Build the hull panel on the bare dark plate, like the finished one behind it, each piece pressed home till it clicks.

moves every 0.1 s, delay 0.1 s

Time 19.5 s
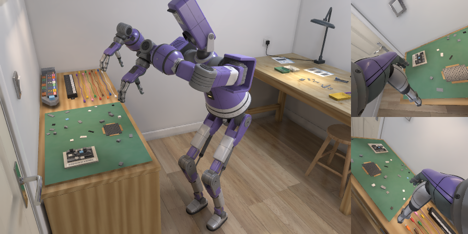C527 R411626657500600500426500432096t515488623i521606624m504606625r487607622e459627721 L451628558500600500574500568096t515512623i521394624m504394625r487393622e529598530

hold
Rm500498500
Ri498500500m500481499r500489501
Ri496500500m500456485r500458494
Ri495500500m502445462r502437467
Rm502460457r503451448
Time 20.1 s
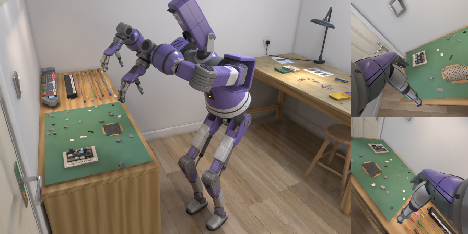C527 R411626657500600500426500432086t515488623i518605624m504571617r487576620e459627721 L451628558500600500574500568096t515512623i521394624m504394625r487393622e529598530

Ri498500500m502484470r502479458
Rm501496488r501497480
Rm500499494r500499493
Ri500499500m500500495r500500495
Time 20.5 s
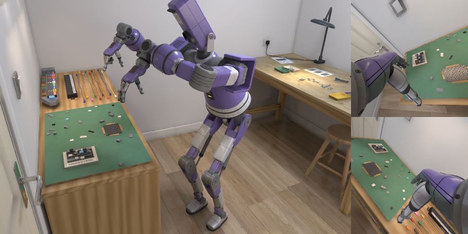C527 R411626657500600500426500432072t515488623i515605624m506544579r490540570e459627721 L451628558500600500574500568096t515512623i521394624m504394625r487393622e529598530

R499503495t500506501i500494501
R497507487t500511501i500489501
R497508486t500512501i500486498
R499504492t500511499i500486492
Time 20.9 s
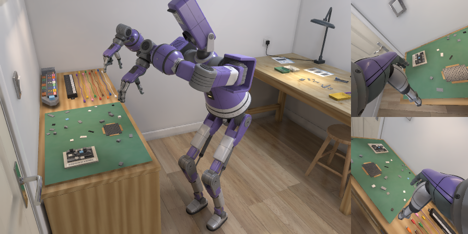C527 R411628654500600500426500432059t515496624i515596625m506544574r490540566e458626721 L451628558500600500574500568096t515512623i521394624m504394625r487393622e529598530

R500501498t500511493i500486484
Rt500513485i500489486
Rt500510484i501490491
Rt501509489i502490497
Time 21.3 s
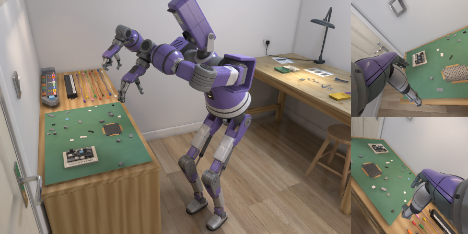C527 R411629653500600500426500432033t516513614i516577609m506544574r490540566e458625721 L451628558500600500574500568096t515512623i521394624m504394625r487393622e529597530

Rt501511495i501494499
Rt501510498i500495500
R499502500t500504500i500499500
R497504499499501499500t500503499i501494498m500500498r500500498
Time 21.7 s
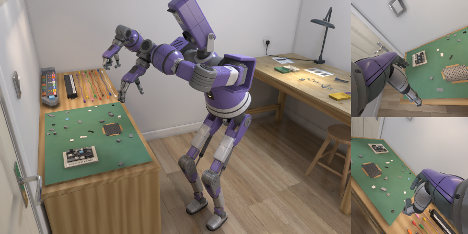C527 R411629653500600500426500432017t517524606i517569607m506544574r490540566e458625721 L451628558500600500574500568096t515512623i521394624m504394625r487393622e529598530

R495507498498501498500t500498500i500498500m500500501r500501500e499506498
R493510496497501498500t501502500m500500501r500500501e498509496
R491513495497501498500t500502500i500498500m500500501r500500501e498511496
R490515493497501497500t501509498i502491497m500500497r500500497e497511495
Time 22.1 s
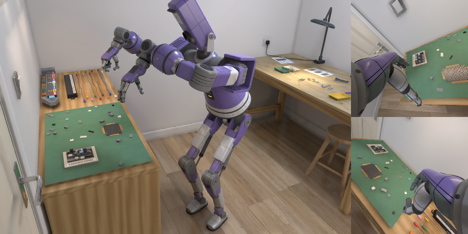C527 R408632652502600497426500433015t517525606i517566607m506544574r490540566e457627720 L451628558500600500574500568096t515512623i521394624m504394625r487393622e529597530

R490518490496500496500t500502500i500500501m500500501r500500499e496513493
R490519487496500497500m500500501r500500501e495516490
R489521484496500497500i499505502e494516489
R489522480496499497500r500500501e492516486
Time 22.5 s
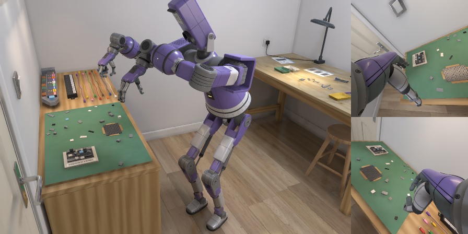C527 R405640647507599492425500434011t517529606i518565608m506543574r490540566e456632717 L451628558500600500574500568096t515512623i521394624m504394625r487393622e529597530

R490523476496498497500e491515484
R491523472497497497500e490515482
R492523467497497498500e488513479
R493521464498496498500e487512477
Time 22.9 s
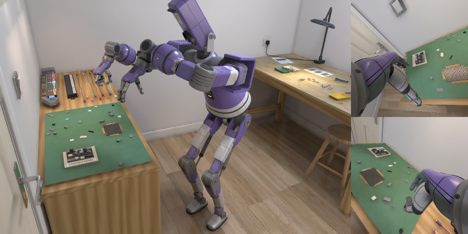C527 R401649636513598488428501431012t517528606i518566608m506543574r490540566e452638711 L451628558500600500574500568096t515512623i521394624m504394625r487393622e529597530

R495520461499495499500e486509476
R496518459499494500500e486506475
R498516458500494501500e486504475
R499513459501494502500e486501475
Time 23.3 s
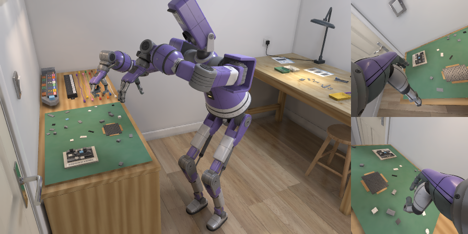C527 R399657620515598488433501426012t517528606i518566608m506543574r490540566e446642701 L451628557500600500574500568096t515512623i521394624m504394625r487393622e529597530

R500511460502494504500e486498475
R500508463502493504500e488495477
R501507465503493505500e488493477
R500505468503494505500e489492478
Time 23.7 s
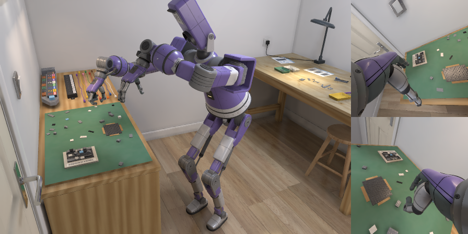C527 R399661604512599492440501420012t517528606i518566608m506543574r490540566e441641690 L451628558500600500574500568096t515512623i521394624m504394625r487393622e529597530

R501503473503495505500e491491482
R500501477502496505500e493492485
R500501481502496505500e494492487
R500501485502497504500e495493489
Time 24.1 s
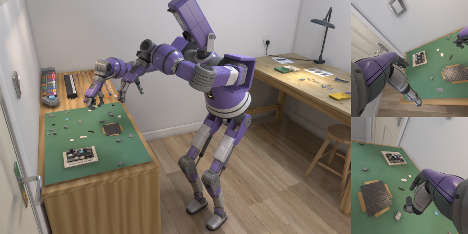C527 R399662593505600497446500416012t517528606i518566608m506543574r490540566e437638681 L451628558500600500574500568096t515512623i521394624m504394625r487393622e529597530

R499500489502498504500e496493492
R500500492e497495494
R500500496501499501500e498496497
Re499498499
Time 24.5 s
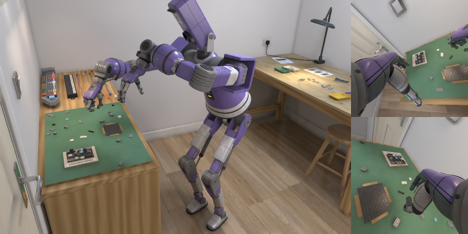C527 R399663589500600500448500414012t517528606i518566608m506543574r490540566e435635678 L451628557500600500574500568096t515512623i521394624m504394625r487393622e529597530

hold
hold
R500500501
R498502505500503500500
R495504512500508500500
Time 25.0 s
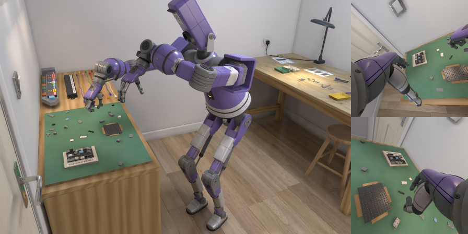C527 R399663589500600500449500414012t517528606i518566608m506543574r490540566e435634677 L451628557500600500574500568096t515512623i521394624m504394625r487393622e529598530

R491507522500515500500
R487510531500521500500
R484513540500526500500
R481515546500530500500
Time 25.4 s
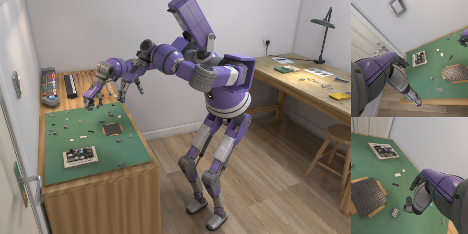C527 R394666599500600500430500429012t517528606i518566608m506543574r490540566e436634684 L451628557500600500574500568096t515512623i521394624m504394625r487393622e529598530

R480516549500532500500
R480516548500532501500
R480517549500532501500
R480516547500531500500
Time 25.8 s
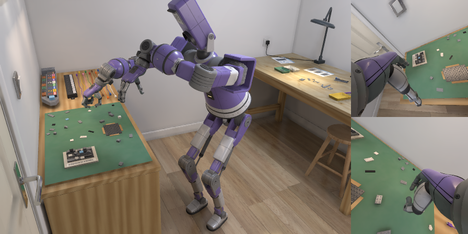C527 R386673619500600500406499466012t517528606i518566608m506543574r490540566e440633695 L451628558500600500574500568096t515512623i521394624m504394625r487393622e529598530

R481517546501531500500
R483516541501528500500
R487515533501522500500
R491514524500515500500
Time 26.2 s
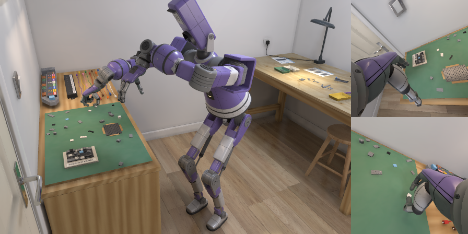C527 R378679637500600500400500507012t517528606i518566608m506543574r490540566e442632700 L451628557500600500574500568096t515512623i521394624m504394625r487393622e529598530

R495511512500508500500e500498501
R498507505e500497501
R499502500500501500500e500499500
R500501500e500502499
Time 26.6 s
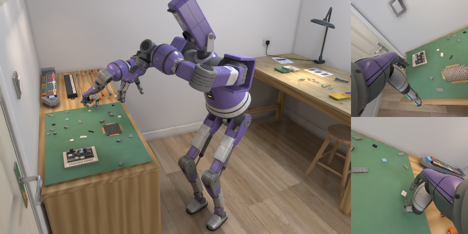C527 R376683641500600500402500518012t517528606i518566608m506543574r490540566e443632701 L451628557500600500574500568096t515512623i521394624m504394625r487393622e529597530

hold
hold
hold
R496506496
R493511493501501500500
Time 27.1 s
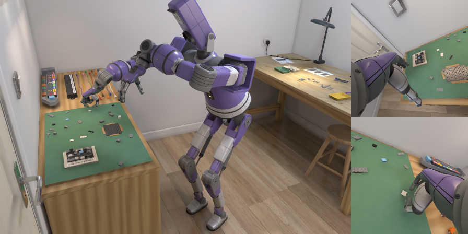C527 R376683641500600500402500518012t517528606i518566608m506543574r490540566e443632700 L451628558500600500574500568096t515512623i521394624m504394625r487393622e529597530

R494513494
R498510498
R500507501
R500505500
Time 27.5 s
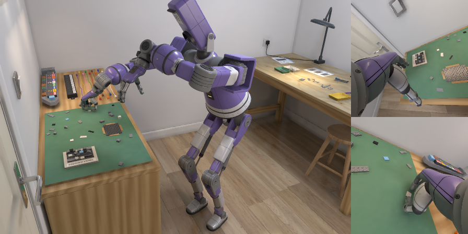C527 R374688640500600501402500519012t517528606i518566608m506543574r490540566e442636697 L451628557500600500574500568096t515512623i521394624m504394625r487393622e529597530

hold
hold
Rt501503500i500498500
Rt500505500i500495500
hold
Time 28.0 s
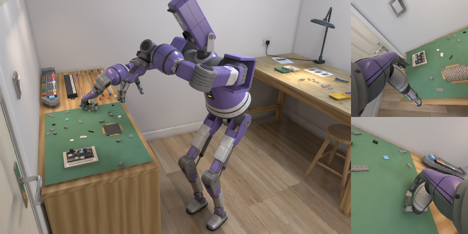C527 R374689639500600501402500519010t517530606i518565607m506543574r490540566e442636697 L451628558500600500574500568096t515512623i521394624m504394625r487393622e529597530

Rt500503500i500496500
Ri500496500
Rt500501500i500496501
Rt500498500i500499500
Rt500501499i500498499m500500499r500500499
Rt501503498i501498498m500500497r500500497
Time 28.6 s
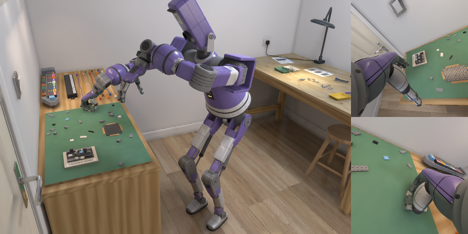C527 R374689639500600501402500519005t517532606i518560608m506543574r490540566e442636697 L451628558500600500574500568096t515512623i521394624m504394625r487393622e529597530

Rt501502499
Rt501504499i501496499m500500497r500500497
Rt500504498i500495498m500500497r500500497
R500500500m500500497
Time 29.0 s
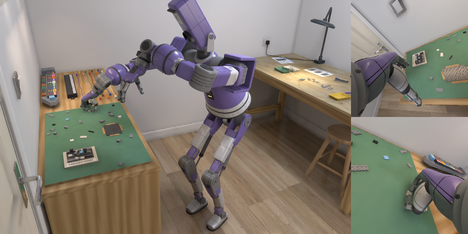C527 R374689639500600501402500519004t518533606i519560607m506543571r490540563e442636697 L451628558500600500574500568096t515512623i521394624m504394625r487393622e529597530

R500497500m500500497r500500497
R500492501
R499485501i501495498m500500497r500501497
R500481500
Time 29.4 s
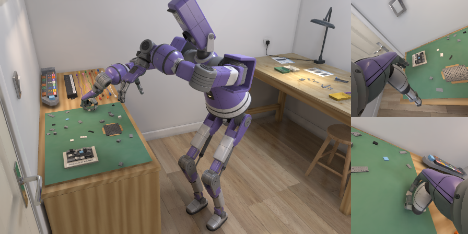C527 R374687640500600501402500519004t518533606i518560607m506544567r490540559e442636697 L451628557500600500574500568096t515512623i521394624m504394625r487393622e529598530

R500486500m500500497r500501498
R500494500
hold
Rm500501499r500501499
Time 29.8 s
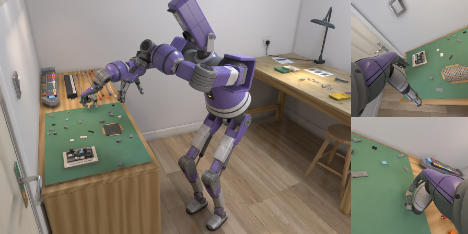C527 R374682640500600501402500519004t518533606i518560608m506544564r490542557e442634697 L451628558500600500574500568096t515512623i521394624m504394625r487393622e529597530

R501500499
R505501495499499500500
R510501489499497500500
R519501480500494500500
R529501471500491500500
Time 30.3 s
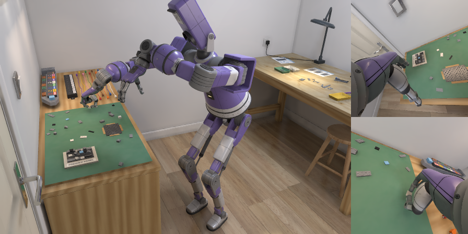C527 R376682638500600500402500517005t518533606i518560608m506545563r490543556e442634697 L451628558500600500574500568096t515512623i521394624m504394625r487393622e529597530

R537501463499488500500e499504496
R542501458499486500500e498506492
R543501456499486500500e497510487
R544502455499486500500e497514484
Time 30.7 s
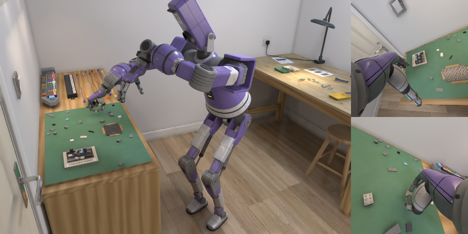C527 R390682623499600499400499501005t518533606i518560608m506545563r490543556e441636695 L451628558500600500574500568096t515512623i521394624m504394625r487393622e529597530

R544502455499486500500e496515479
R544501456499486499500
R543502457499486499500
R540504459499487500500
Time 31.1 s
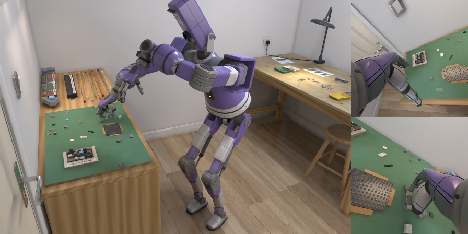C527 R409683605500600498402499481005t518533606i518560608m506545563r490543556e440642687 L451628558500600500574500568096t515512623i521394624m504394625r487393622e529598530

R533505466499489500500
R524505475499492499500
R515505485499495499500
R507504493
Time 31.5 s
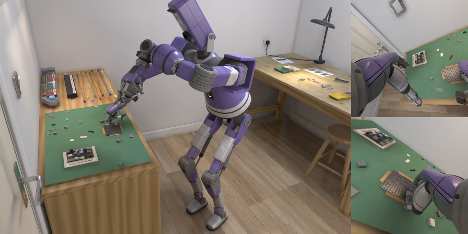C527 R423685591500600497406499466005t518533606i518560608m506545563r490543556e440649676 L451628557500600500574500568096t515512623i521394624m504394625r487393622e529598530

R503502498500499500500
R501501499
hold
hold
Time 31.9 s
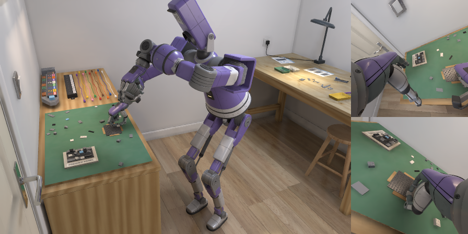C527 R425686589501600496407499464005t518533606i518560608m506545563r490543556e440650675 L451628558500600500574500568096t515512623i521394624m504394625r487393622e529598530

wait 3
R500503500500500501500e499497502
R500505500e500499502
R500505500e501501501
R500504500
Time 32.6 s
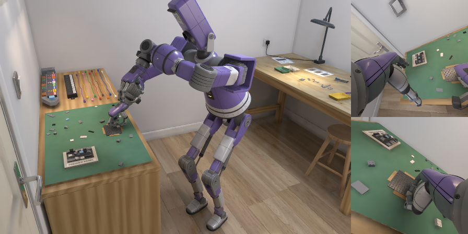C527 R425687589500600496407499464005t518533606i518560608m506545563r490543556e440649675 L451628558500600500574500568096t515512623i521394624m504394625r487393622e529597530

hold
R499502500
hold
R498501500
R498501499
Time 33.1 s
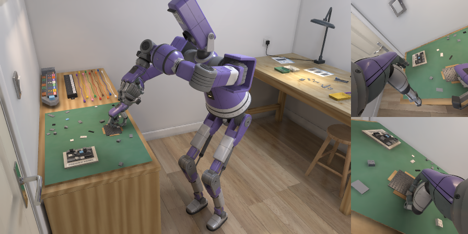C527 R425688589500600496407498464005t518533606i518560607m506545563r490543556e440650675 L451628558500600500574500568096t515512623i521394624m504394625r487393622e529597530

R498501499
hold
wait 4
R499502500t500509496i501491496m500500501r500500501
R499503500i501492496
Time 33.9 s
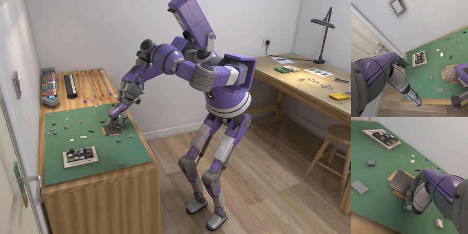C527 R425688589500600496407499464005t518533606i518559607m506545563r490543556e440650675 L451628558500600500574500568096t515512623i521394624m504394625r487393622e529597530

Rt500503499i501497499m500500501r500500501
R500501500t500499500i500501500m500500499r500500499
R500499500502500500500t500498500i500502500m500500499r500500499
R500496499504500500500
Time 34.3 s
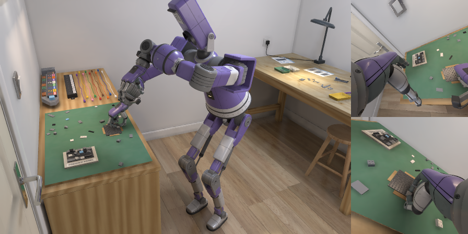C527 R425688589500600496407498464005t518532606i518560607m506545563r490543556e440650675 L451628558500600500574500568096t515512623i521394624m504394625r487393622e529597530

Ri500502500m500500501r500500501
Rm500499505r500499505
Rt500501500m500500506r500499505
Rt500503500i500498501m500499509r500498508
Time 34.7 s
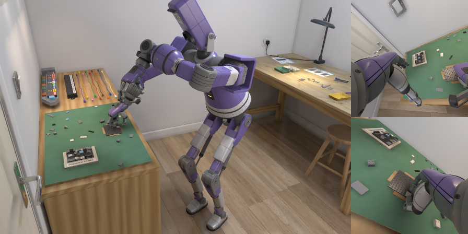C527 R425686589500600500407499464007t518531606i518562607m506544566r490542559e440649673 L451628557500600500574500568096t515512623i521394624m504394625r487393622e529597530

R500500500t500505500i500496501m500500507
Rt500505500i500495500
Ri501494500
Ri501495500
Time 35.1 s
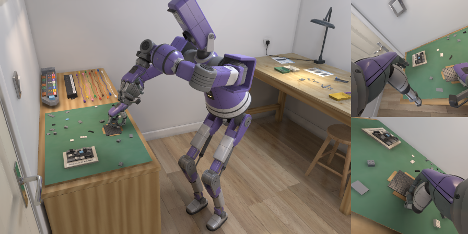C527 R425686589500600500407500464000t518536607i518558608m506544574r490540566e440649673 L451628558500600500574500568096t515512623i521394624m504394625r487393622e529597530

Rt500501500i501495500
Rt500502500i500496500
Rt500503500
Rt500504500
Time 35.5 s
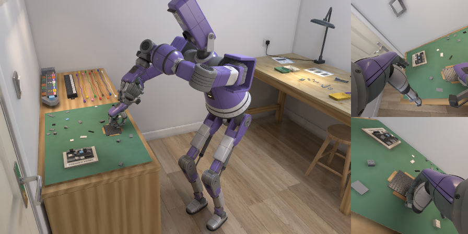C527 R425686589500600500407499464000t518538607i519552608m506544574r490540566e440649673 L451628558500600500574500568096t515512623i521394624m504394625r487393622e529597530

R502501502t500505500
R504503504t500502498i500498498
R503508504t501502498i501497498m500500497r500500498
R502513502r500500497
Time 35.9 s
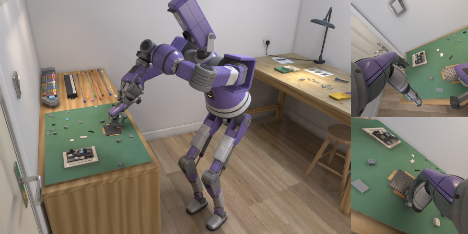C527 R426687590499600499407499464000t517540607i519552608m506544574r490540566e440650674 L451628558500600500574500568096t515512623i521394624m504394625r487393622e529597530

R502517501t501504498i501495498m500500497
R503520501t501510495i501491496m500500497r500500497
R503521501t502515492i502486493m500500497r500500497
Rm500500497
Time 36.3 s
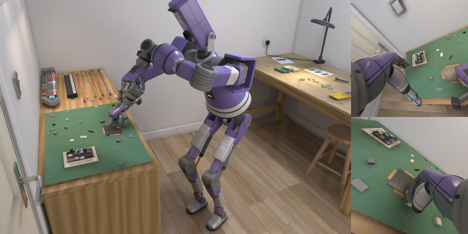C527 R425688590498600497407497465000t518540604i520551605m506544570r490540562e441650675 L452628558500600500574500568096t515512623i521394624m504394625r487393622e529597530

Rm500500497r500501497
Rm500500497
R503518501i502487494r500500498
R503507501t501510496i501492497m500500501r500499501
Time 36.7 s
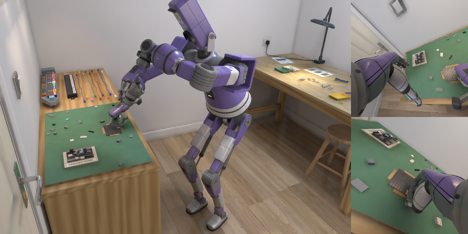C527 R425688590498600497407497464000t518540604i520551605m506544566r490541558e441650675 L452628558500600500574500568096t515512623i521394624m504394625r487393622e529597530

R503496501t500502500i499501501m500500505r500499505
R502491501t500491502i498512502m500500507r500500507
R498488502t500489502i498515502m500501504r500500506
R489487504501498500500t500488502m500500502e495488505
